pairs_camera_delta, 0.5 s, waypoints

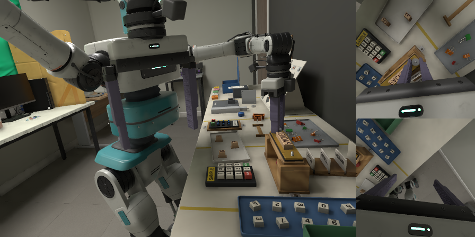R -32 24 414, 11 95 28, -88 23 -42, 128. L 321 30 709, 12 95 28, 70 -28 65, 24. Base. Camera 378, -12 -95 -29

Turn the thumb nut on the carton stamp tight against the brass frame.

R: position x=+0 y=+0 z=+0 | L: position x=+0 y=+0 z=+1 rotation rx=+3.6 ry=+29.2 rz=+8.8 grip=+15 | base forward=+0 left=+0 turn_left=+0.0
